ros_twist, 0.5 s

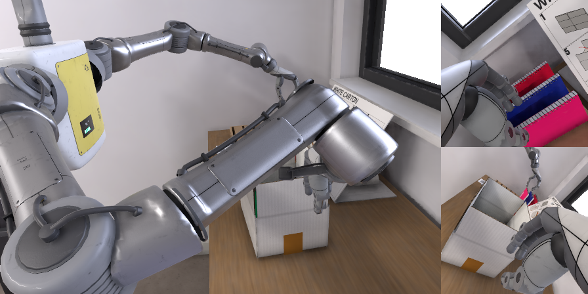R 618 -298 1023, 4 26 -97, 15 95 26, 29, tips 15 28 134, 25 74 135, 7 74 136, -11 74 131. L 788 547 994, 7 -1 -100, -100 3 -7, 37, tips 14 -23 135, 25 -76 136, 7 -76 136, -11 -79 131. Base. Camera 429 -822 1365, 3 92 -38, 99 -7 -9

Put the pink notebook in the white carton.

right_twist: {linear: {x: 0.000, y: 0.000, z: 0.000}, angular: {x: 0.00, y: 0.00, z: 0.00}}
right_gripper: {position: 0.030}
right_thumb: {thumb_x: 0.000, thumb_y: 0.000, thumb_z: 0.000}
right_index: {index_x: 0.000, index_y: 0.000, index_z: 0.000}
right_middle: {middle_x: 0.000, middle_y: 0.000, middle_z: 0.000}
right_ring: {ring_x: 0.000, ring_y: 0.000, ring_z: 0.000}
left_twist: {linear: {x: 0.002, y: 0.000, z: -0.069}, angular: {x: 0.00, y: 0.00, z: 0.00}}
left_gripper: {position: 0.017}
left_thumb: {thumb_x: 0.003, thumb_y: -0.019, thumb_z: -0.001}
left_index: {index_x: 0.000, index_y: 0.020, index_z: 0.000}
left_middle: {middle_x: 0.000, middle_y: 0.022, middle_z: 0.000}
left_ring: {ring_x: -0.001, ring_y: 0.014, ring_z: 0.000}
cmd_vel: {linear: {x: 0.000, y: 0.000}, angular: {z: 0.000}}
